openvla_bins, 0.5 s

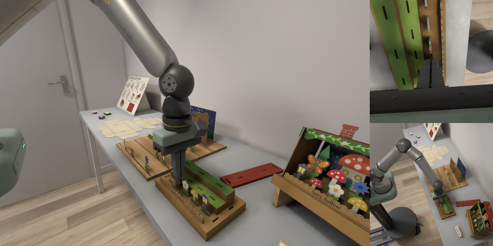R -16 126 436, 1 95 30, -79 19 -58, 1. Base. Camera 315, -1 -95 -30

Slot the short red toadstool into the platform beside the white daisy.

128 140 132 128 128 128 0 128 128 128
